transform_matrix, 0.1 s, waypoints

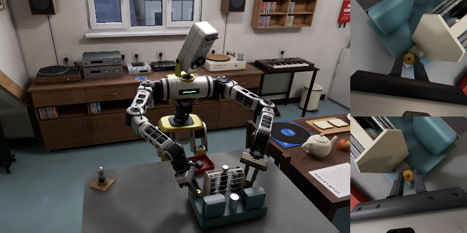R 635 -99 75, 23 44 -87, 88 -47 0, 23. L 624 137 74, 34 -37 -87, -74 -67 0, 24. Base. Camera 1403 -371 856, -86 20 -47, 21 98 1
right matrix: 0.405 0.884 0.235 0.635 0.769 -0.468 0.436 -0.099 0.495 0.004 -0.869 0.075; gripper: 0.023
left matrix: 0.583 -0.740 0.335 0.624 -0.644 -0.673 -0.365 0.137 0.496 -0.003 -0.869 0.074; gripper: 0.024
base: 0.000 0.000 0.000

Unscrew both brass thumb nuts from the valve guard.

right matrix: 0.192 0.975 0.114 0.637 0.847 -0.224 0.481 -0.100 0.495 0.004 -0.869 0.075; gripper: 0.000
left matrix: 0.730 -0.541 0.418 0.625 -0.471 -0.841 -0.266 0.137 0.496 -0.003 -0.869 0.074; gripper: 0.000
